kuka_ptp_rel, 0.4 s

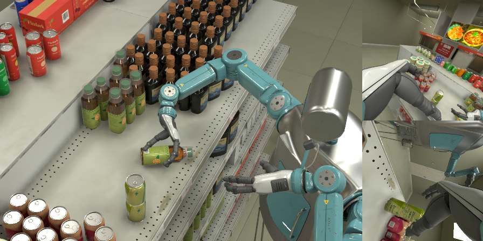R joints 46 85 -55 102 -25 52 27, 439 -321 155, 78 41 -47, -44 90 4, 90, tips 15 -6 124, 21 99 126, 4 99 125. L joints 93 42 -31 137 79 -94 126, 321 78 452, 20 -86 -48, -97 -23 0, 96, tips 15 12 123, 21 -106 124, 4 -106 125. Torso joints 697. Camera 827 932 1541, -26 -68 -68, -94 33 2

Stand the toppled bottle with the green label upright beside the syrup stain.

R: PTP_REL {A1 -1.78, A2 13.88, A3 -4.96, A4 11.12, A5 4.93, A6 -13.93, A7 5.06}
L: PTP_REL {A1 0.81, A2 -0.30, A3 0.04, A4 -0.92, A5 0.44, A6 -0.31, A7 -0.30}
SET_torso({t1 -5.1})
